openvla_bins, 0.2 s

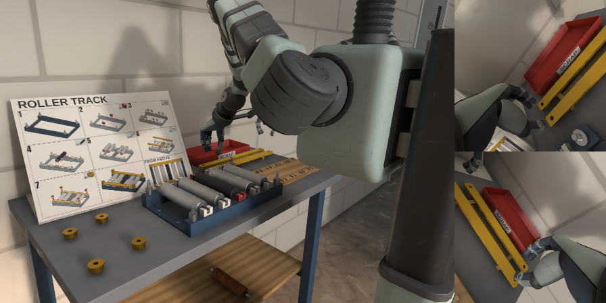R 147 -73 1164, -2 96 28, -81 -18 56, 33, tips 12 16 105, 20 62 106, 5 62 105, -8 34 55. L -46 -5 1004, -2 96 28, 70 22 -68, 33, tips 13 -17 104, 20 -62 105, 5 -62 105, -8 -34 55. Base. Camera 375, 2 -96 -29

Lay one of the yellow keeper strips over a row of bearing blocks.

133 143 150 127 148 133 105 128 128 128 128 128 128 128 128 128 128 128 128 128 139 133 128 128 128 104 128 128 128 128 128 128 128 128 128 128 128 128 128 128 128
